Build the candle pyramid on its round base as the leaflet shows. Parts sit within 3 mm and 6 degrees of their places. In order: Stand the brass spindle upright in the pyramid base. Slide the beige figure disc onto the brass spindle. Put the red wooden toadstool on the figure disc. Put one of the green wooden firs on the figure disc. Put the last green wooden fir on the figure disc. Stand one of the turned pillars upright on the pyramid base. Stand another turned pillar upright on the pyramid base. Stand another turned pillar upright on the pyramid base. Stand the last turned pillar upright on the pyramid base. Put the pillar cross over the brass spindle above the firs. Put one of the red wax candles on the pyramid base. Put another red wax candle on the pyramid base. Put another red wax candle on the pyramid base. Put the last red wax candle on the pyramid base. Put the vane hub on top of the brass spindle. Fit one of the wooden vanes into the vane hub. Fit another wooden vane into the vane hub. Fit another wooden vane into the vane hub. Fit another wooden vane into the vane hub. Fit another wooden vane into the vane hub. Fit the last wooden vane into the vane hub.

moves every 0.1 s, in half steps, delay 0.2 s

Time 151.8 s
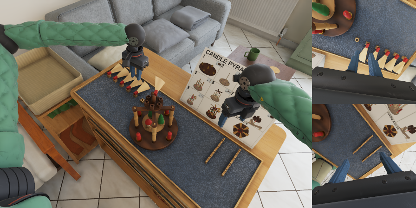C552 R571648344500600500596500529080e605579222 L479667417496600495420500561024e354609408

L491584510500512500500e506538510
L495558504e512524508
L498536501
L501520497
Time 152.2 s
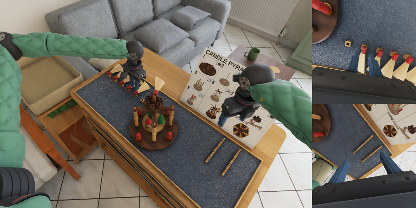C552 R571648344500600500596500529080e605579222 L476686420495600495427500568024e353617410

hold
hold
hold
hold
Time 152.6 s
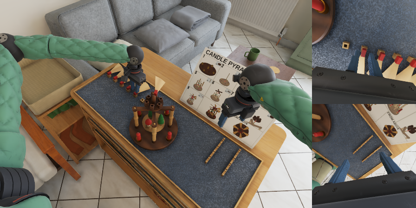C552 R571648344500600500596500529080e605579222 L476689420495600495427500568024e354618410

L499510498
L500524500
L502526499
L501522497
L499514496
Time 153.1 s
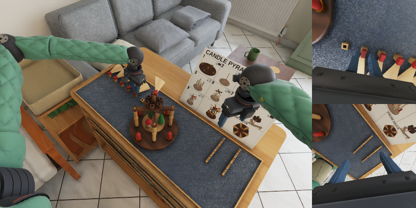C552 R571648344500600500596500529080e605579223 L476693420495600495427500568024e354619410

L499506498500502500476
hold
hold
hold
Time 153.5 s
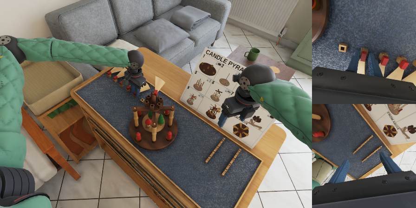C552 R571648344500600500596500529080e605579222 L476696420495600495427500569024e354620411

hold
hold
hold
hold
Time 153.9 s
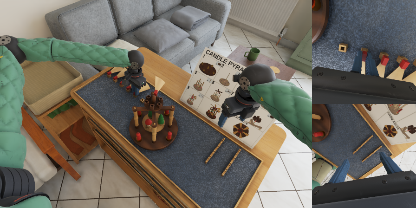C552 R571648344500600500596500529080e605579222 L476696420495600495427500569011e354620411

L500494496
L500484496
L499470496
L498450494500502500500e508482499
L494432490500510500500e503476497
L488412479499532498500e495476493
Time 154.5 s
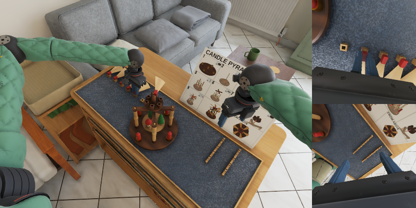C552 R571649344500600500596500529080e605579222 L476692420495600494428500569011e354618410

L481402469497554497500e484480491
L478402459497568497500e488482492
L478404455496576495500e486480491
L481404450496580495500
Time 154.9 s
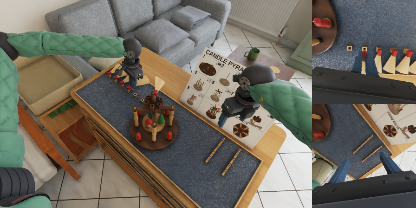C552 R571648344500600500596500529080e605579222 L473674415496600495450503587011e349613407

L481408445496580495500
L483414440497580497500
L487414434496580495500e503480497
L496420429496578495500e512474498
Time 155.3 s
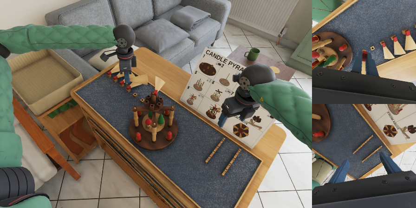C552 R571648344500600500596500529080e605579223 L469657406497600495500505600011e345611405

L505426423498578494500e524476501
L516436414498580494500e539476506
L528444412496580495500e552476512
L543456413496580495500e568474515
